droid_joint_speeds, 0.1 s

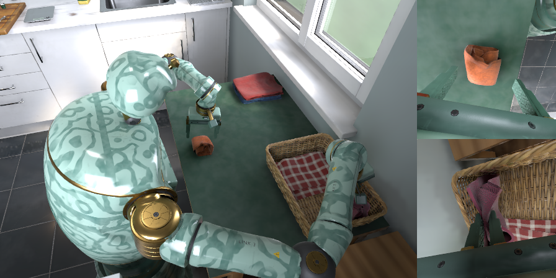R joints 100 42 -79 86 -145 97 112, 687 -266 128, 45 -7 -89, -88 13 -45, 10. L joints 90 46 -74 134 139 -130 27, 370 173 83, -12 3 -99, -95 30 13, 96. Torso joints 196. Base. Camera 120 -530 840, 25 64 -72, 92 -38 -2

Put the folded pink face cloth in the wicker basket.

[-0.24, 0.05, -0.03, 0.08, 0.17, 0.06, -0.02, 0.95, 0.00, -0.01, 0.00, -0.01, 0.00, 0.00, 0.00, 0.12, 0.000, 0.000, 0.000, 0.00]
